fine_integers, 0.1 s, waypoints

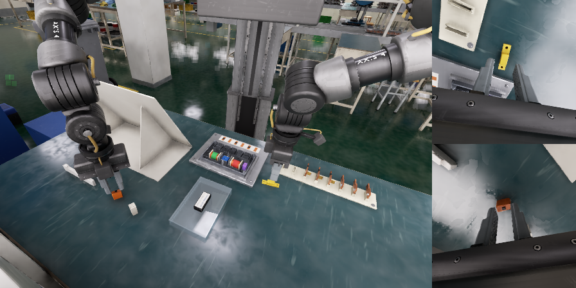R 555 -265 46, 0 0 -100, -68 73 0, 22. L 368 150 55, 0 0 -100, 100 -3 0, 31. Base. Camera 837 92 502, -75 -20 -62, -29 96 3
55521,-26503,4619,11563,-29185,-65,2184,36812,14986,5464,-22581,-21833,0,3093,0,0,0

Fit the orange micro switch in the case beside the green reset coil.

55501,-26578,3784,11483,-29225,-58,2184,36776,14963,5511,-22581,-21832,-1,3093,-27,0,-7
